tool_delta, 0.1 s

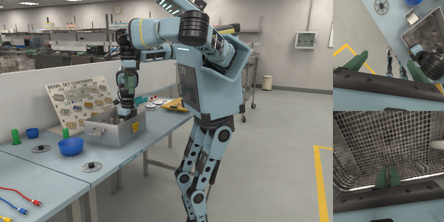R -197 458 1210, -1 100 1, 37 0 93, 12. L -158 206 1038, 0 100 0, -29 0 96, 110. Base. Camera 510, 0 28 96, 100 -1 0

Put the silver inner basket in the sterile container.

R500500501499499500518 L500500500 B500500500
